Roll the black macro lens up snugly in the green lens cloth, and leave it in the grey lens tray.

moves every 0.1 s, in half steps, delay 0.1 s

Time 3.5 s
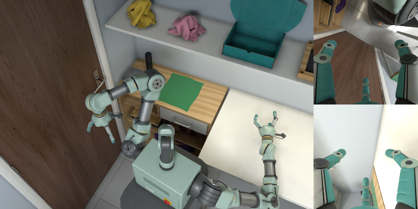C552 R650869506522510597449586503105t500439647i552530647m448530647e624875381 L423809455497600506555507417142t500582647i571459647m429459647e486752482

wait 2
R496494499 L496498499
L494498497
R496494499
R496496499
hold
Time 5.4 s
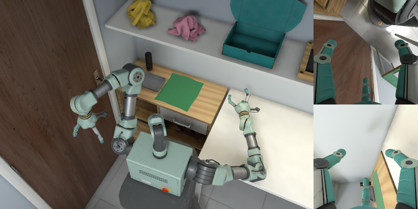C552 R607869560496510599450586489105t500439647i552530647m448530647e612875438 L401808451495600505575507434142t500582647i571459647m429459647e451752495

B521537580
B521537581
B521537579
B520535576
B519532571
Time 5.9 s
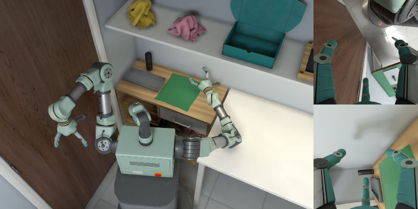C552 R544869605468510594455586475105t500439647i552530647m448530647e585875489 L379808440494600503591507459142t500582647i571459647m429459647e414752497

B517529565
B516526557
B513522547
B510517537
B507512526
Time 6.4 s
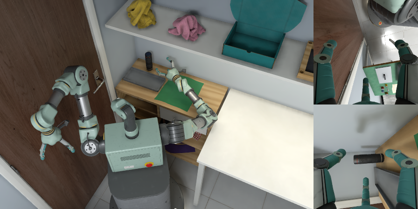C552 R491869625449510585462586466105t500439647i552530647m448530647e559875518 L364809429494600502598506479142t500582647i571459647m429459647e389751492

B505506515
hold
L506496500
hold
hold
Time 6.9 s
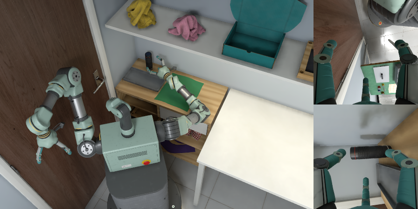C552 R482869627445510583463586465105t500439647i552530647m448530647e555875522 L363808427494600502598507483142t500582647i571459647m429459647e386752491

hold
R492498517t500506500i498499500m502499500
R488502536501500499500t500507500i497498500m503498500
R479504554
R472504562i497498500m503498500
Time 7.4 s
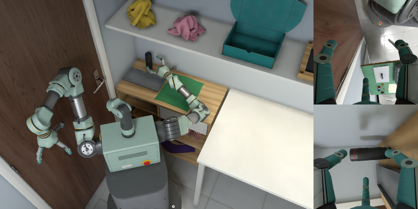C552 R481869631445510583463586465098t500445647i550529647m450529647e552873526 L363808427494600502598507482142t500582647i571459647m429459647e386752492

R466502559i497498500m503498500
R469502550i496498500m504498500
R476500537t500501500i497498500m503498500
R484500523t500499500i499499500m501499500
R492498512t500507499i489494499m511494499
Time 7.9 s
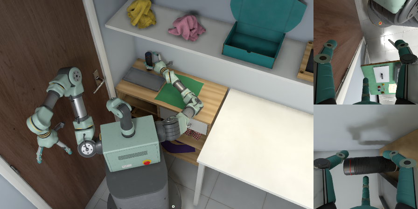C552 R475871643445510583463586465090t500446647i546527647m454527647e543869534 L363808427494600502598507482142t500582647i571459647m429459647e386752492

Rt500502500i499499500m501499500
Rt500509499i490494499m510494499
Rt500498500i504502500m495502500
hold
Rm494504500
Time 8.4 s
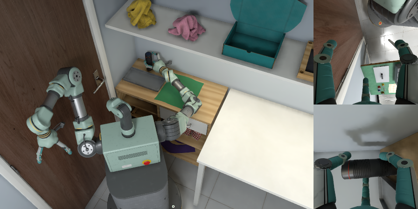C552 R474871645445510583463586465079t500451646i540523647m459524647e542869535 L363808427494600502598507482142t500582647i571459647m429459647e386752491

Ri503502500m497502500
Rm499501500
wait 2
R494498497t500509500i493496500m507496500
R489498497t500512500i490494500m510494500
R489498497t500512500i490494500m510494500
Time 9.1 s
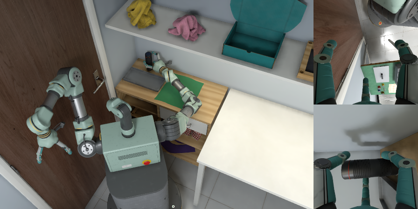C552 R474871645445510583463586465076t500455647i540523647m460523647e541869535 L363808427494600502598507482142t500582647i571459647m429459647e386752492

Rt500512500i490494500m510494500
Rt500501500i499499500m501499500
Rt500510497i486492496m515491496
Rt500521492i473486488m530483487
R497492497t500529488i464481481m539478480
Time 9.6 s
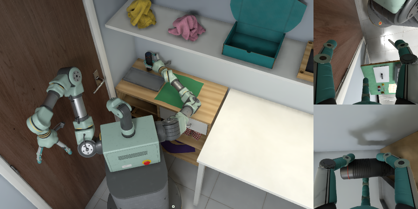C552 R473871645445510583463586465057t500464646i530514645m465521646e541869535 L363808427494600502598507482142t500582647i571459647m429459647e386752492

R498474496i470488486m539477480
R501452493497500497500t500527489i473495489m542473476e512470511
R517434483490496488500t500524491i477502493m537471479e540434513
R535424469482492478500t500520492i475504492m535466479e565400512
R554436452471488467500t500518493i474505492m533464480e581376505
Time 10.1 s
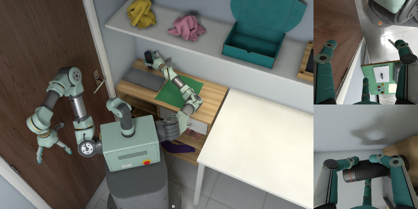C552 R475862643445518581469586460045t500474643i522505642m467527646e547860536 L363808427494600501598507482142t500582647i571459647m429459647e386751491

R565454440462486459500t500516493i475507492m532464480e574368501
R570468435458484454500t500515494i478508493m531466481
R572476433456484453500t500513495i482509495m533468482
R569482433456482453500t500515494i484492491m540477483
R569488433456482453500t500516493i484490490m543478482
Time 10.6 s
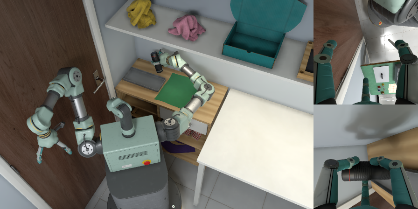C552 R491857629450559563503574433046t500474643i517509642m459522647e561834535 L363808427493600501598507482142t500582647i571459647m429459647e386752491

R568496435456482453500
R568504435455484452500
R568514437455484452500t500512495i483501493m531473485
R568522437456484450500t500509496i485504495m525474488
R568532437458482452500t500507498i488506497m522475490
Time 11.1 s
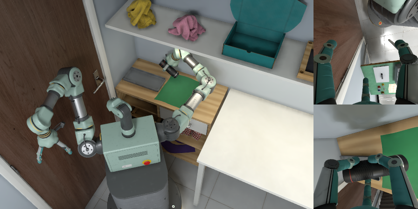C552 R508861614472591532535540415044t500474643i520503641m466527647e560820535 L363808427493600501598507482142t500582647i571459647m429459647e386752491

R565538437458484452500t500506498i489507498m521476491
R563544439456484453500t500508498m523477491
R559548443459486456500m525478490
R548556455468488464500
R532562469478492474500
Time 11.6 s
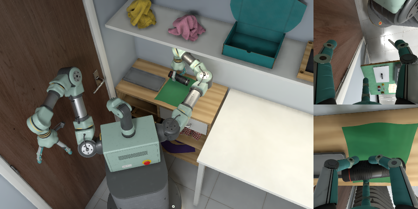C552 R523873600503600500552499414045t500473644i519505642m462524648e555814538 L363808427494600501598507482142t500582647i571459647m429459647e386752491

R515560481
R505552491
R500540494t500508497i491506498m525480491
R497530497
R497516497i491507498
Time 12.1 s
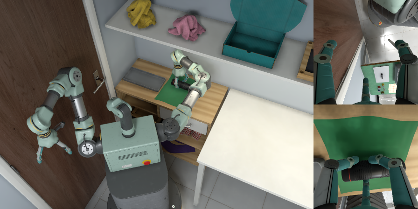C552 R526885598509599495553491415045t500473644i519505642m462524648e555819539 L363808427494600501598507482142t500582647i571459647m429459647e386752491

hold
R497494497499500499500
hold
hold
R500500497t500506497i496501498m520485494
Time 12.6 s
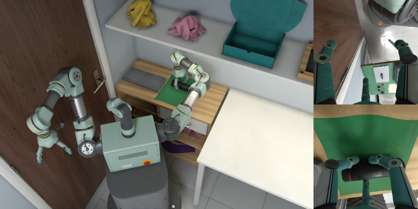C552 R525886598510599495553491416045t500473644i519505642m462524648e554820539 L363808427494600502598507482142t500582647i571459647m429459647e386752491

R500502497t500502499i498502499m507495499
Rt500499500i501501500m499500500
R499492499t500498500i502502500m498501500
R497470497t500497500i503503501m498501500
R498446496t500496500i504503501m497501500
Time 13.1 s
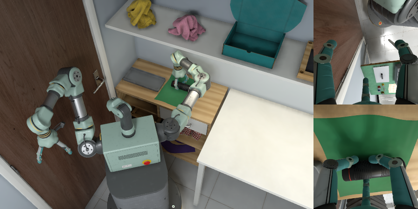C552 R525886598510599495553491416050t500471644i522506642m459525648e554820540 L363808427494600502598507482142t500582647i571459647m429459647e386752491

R500430494501506501500t500485502i517514503m490504499
R500432492501516501500t500482502i520516504m490504499
R500450486503534503500t500485502i517514503m494502499
R499470480504552501500t500492500i509508501m500499499
R501482476506566503500t500496500i504504500m504497499
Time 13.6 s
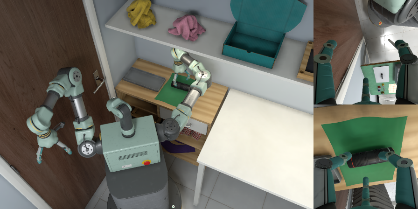C552 R525874596507600495537493407086t500452647i542522646m451528647e556814537 L363808427494600502598507482142t500582647i571459647m429459647e386752492

R499486475507572504500i502503500m505497500
R501488473506574506500m504498500
R501488473506574506500
R499486475504572504500
R498486476506566503500
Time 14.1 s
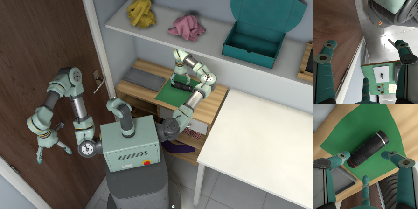C552 R525872591502600498481498402085t500450646i543525646m456526646e562816533 L363808427494600502598507482142t500582647i571459647m429459647e386752492

R499488480504554501500
R498492484504540501500
R498494490501524501500
hold
hold
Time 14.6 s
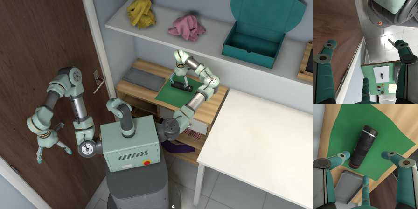C552 R525870588500600500453500412085t500450646i543525646m456526646e565817531 L363808427494600502598507482142t500582647i571459647m429459647e386752492

hold
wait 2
R478502488t500509500i493496500m507496500
R454508476t500512500i490494500m511494500
R423516462t500512500i490494500m510494500
R401520453t500512500i490494500m510494500
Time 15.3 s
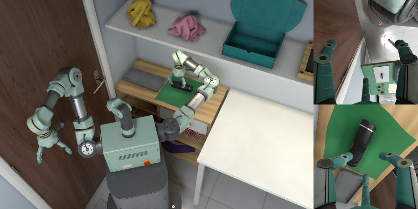C552 R519872585500600500453500412065t500460646i535520647m464521647e564819532 L363808427493600502598507482142t500582647i571459647m429459647e386752492

R387526445t500512500i490494500m510494500
R383528444t500502499i496498499m504498499
R393540448t500512496i484491494m516491494
R410550456t500503500i497498500m504498500
R443558470t500510497i489493496m511493496
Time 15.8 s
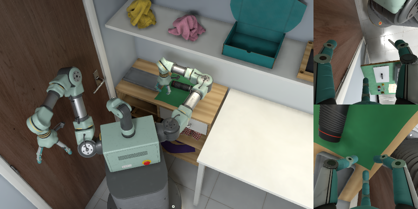C552 R494881574501600500453500411033t500475644i521512644m479512644e555824539 L363808427494600502598507482142t500582647i571459647m429459647e386752492

R473558485t500497502i504502503m497502503
R494550494t500505499i493496498m507496498
R501538499t500495503i505503503m495503503
R501520499
hold
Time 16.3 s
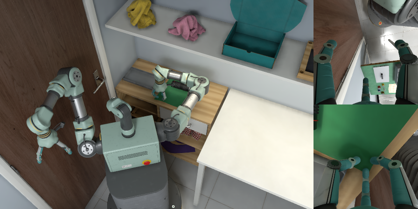C552 R491891572500600500454500411034t500474646i521512646m479512646e553831540 L363808427494600502598507482142t500582647i571459647m429459647e386752492

Ri503502501
Ri503502501m497501501
Ri503502501m497502501
Rt500503501i498499501m502499501
R501502499t500505500i497498500m503498500
R503504500t500505500i496498500m504498500
R503504500t500506500i496498500m504497500
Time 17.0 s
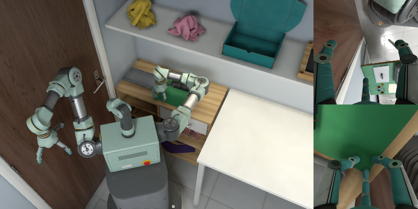C552 R491891572500600500453500411032t500477647i521512646m479512647e553831540 L363808427494600502598507482142t500582647i571459647m429459647e386752492

Rt500505500i496498500m504498500
Rt500505500i496498500m504498500
Rt500505500i496498500m504498500
Rt500505500i496498500m504498500
Rt500505500i496498500m504498500
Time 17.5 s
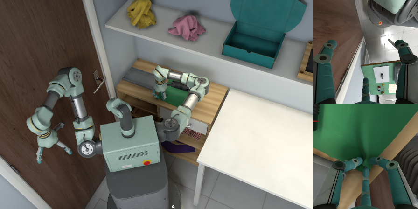C552 R491891573500600501453501412018t500484647i515509646m485509646e553831540 L363808427494600502598507482142t500582647i571459647m429459647e386752492

Rt500505500i496498500m504498500
Rt500505500i496498500m504497500
Rt500499500i496498500m504497500
Rt500498500i496497500m504497500
Ri495497500m505498500
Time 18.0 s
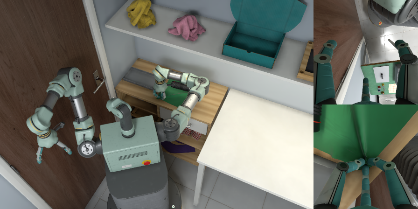C552 R491891573500600500453500412009t500488647i512506647m489506647e553831540 L363808427494600502598507482142t500582647i571459647m429459647e386752492

Ri499500500m506498500
Rm506498499
Rm506498500
Rm505498500
R501500499t500501499i498500499m502500499
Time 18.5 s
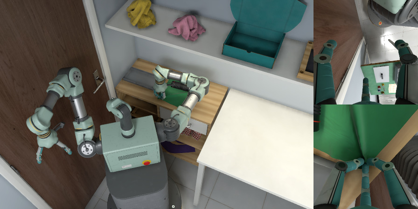C552 R491891573500600500453500411005t500486647i511505647m494502647e553831540 L363808427494600502598507482142t500582647i571459647m429459647e386752492

R506480506t500506497i492496496m506497495
R512456517t500511495i486493492m512494491
R519432538t500512494i483492490m515492489
R525424555t500511495m515493490
R533432570
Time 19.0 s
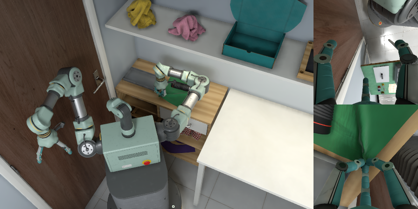C552 R493883577500600500453500412001t500489646i509504646m495502646e553825540 L363808427494600501598507482142t500582647i571459647m429459647e386752492

R539446581
R543462588
R545476592
R543496588
R540510582
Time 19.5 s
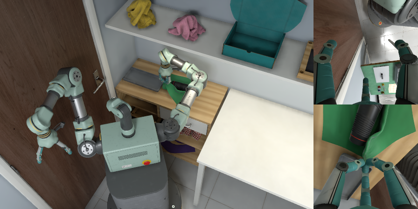C552 R503874597500600499453499411001t500490646i509504646m495502646e547819543 L363808427494600502598507482142t500582647i571459647m429459647e386752492

R533522567
R525526552
R518530536
R515528528
R509518517
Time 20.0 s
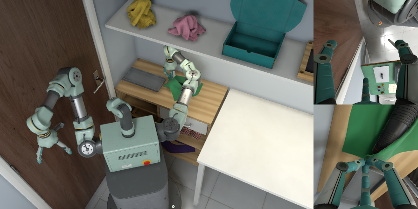C552 R509880610500600499454499411001t500490646i509504646m495502646e539822547 L363808427494600502598507482142t500582647i571459647m429459647e386752491

hold
R500500500
hold
hold
hold
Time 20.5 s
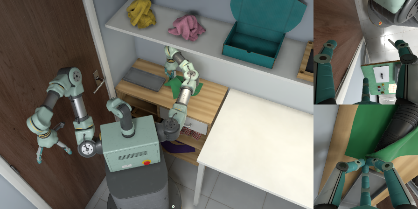C552 R510882612500600500454500411001t500490646i509504646m495502646e539822547 L363808427494600502598507482142t500582647i571459647m429459647e386752491

hold
hold
hold
hold
hold
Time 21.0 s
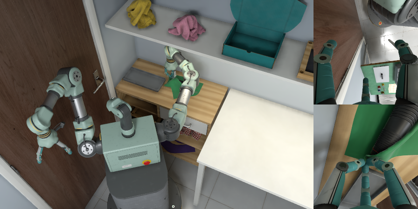C552 R510882612500600500454500411001t500490646i509504646m495502646e539822547 L363808427494600502598507482142t500582647i571459647m429459647e386752491

hold
hold
hold
hold
Ri485492491
R500494500t500504497i491496494m508496494
